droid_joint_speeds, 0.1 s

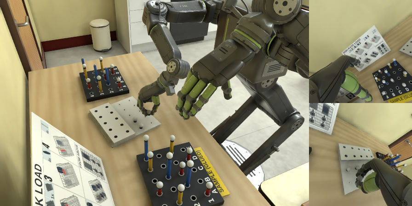R joints 96 3 -111 94 -116 89 -55, 477 24 58, -1 0 -100, 87 -49 -1, 8, tips 15 34 124, 24 57 125, 6 58 125, -10 40 60, -21 40 54. L joints 104 67 -64 98 -98 96 -152, 477 371 359, 0 0 -100, -100 0 0, 96, tips 15 12 123, 21 -106 124, 4 -106 125, -13 -107 122, -28 -104 102. Torso joints 372. Base. Camera 737 717 678, -30 -73 -61, -93 38 0

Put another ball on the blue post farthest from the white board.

[0.23, 0.59, 0.00, 0.27, 0.02, -0.13, -0.34, 1.00, 0.000, 0.000, 0.000, 0.000, 0.000, 0.000, 0.000, 0.000, 0.000, 0.000, 0.000, 0.000, -0.003, 0.008, -0.011, 0.00, 0.00, 0.00, 0.00, 0.00, 0.00, 0.00, 0.00, 0.000, 0.000, 0.000, 0.000, 0.000, 0.000, 0.000, 0.000, 0.000, 0.000, 0.000, 0.000, 0.000, 0.000, 0.000, 0.000, 0.000, 0.000, 0.00]
